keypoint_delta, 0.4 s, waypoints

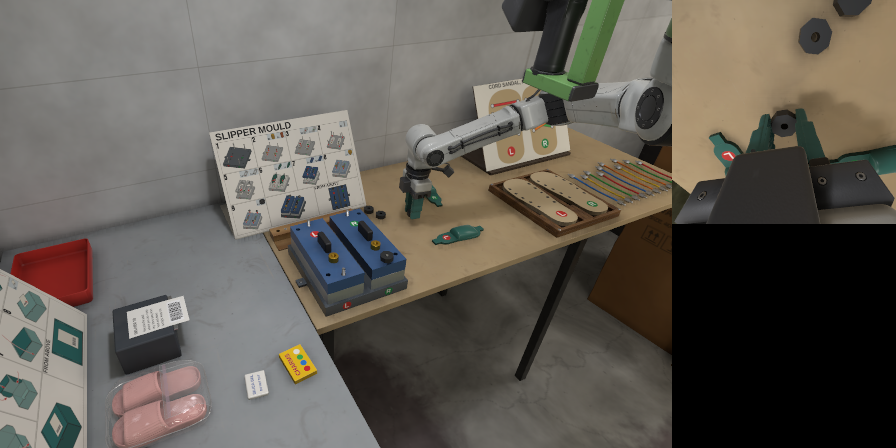R 234 706 1051, 0 100 0, -27 0 96, 29. Base. Camera 717, 1 58 81, 100 -1 0

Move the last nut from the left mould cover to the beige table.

R500522500500501490499500512
